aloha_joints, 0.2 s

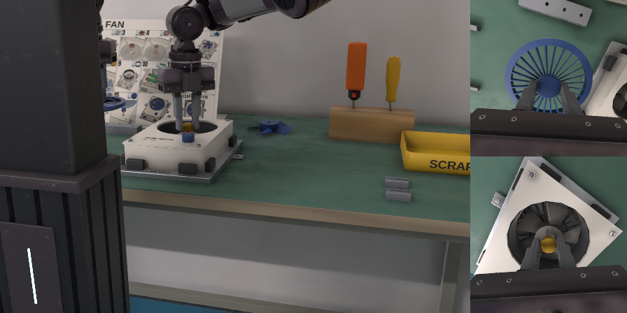R joints 16 17 -50 87 -76 -66 -94, 325 -42 68, 0 0 -100, 62 -78 0, 25. L joints -23 6 -13 114 12 -90 12, 324 178 117, 0 0 -100, 18 -98 0, 37. Torso joints 930. Base. Camera -676 -403 337, 92 24 -31, 25 -97 0
[-0.405, 0.099, -0.228, 1.985, 0.215, -1.566, 0.215, 0.34, 0.275, 0.298, -0.881, 1.516, -1.334, -1.158, -1.649, 0.23, 0.930, 0.000, 0.000, 0.000]

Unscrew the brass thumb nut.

[-0.405, 0.099, -0.228, 1.986, 0.215, -1.566, 0.215, 0.25, 0.275, 0.295, -0.878, 1.513, -1.339, -1.160, -1.642, 0.34, 0.930, 0.000, 0.000, 0.000]
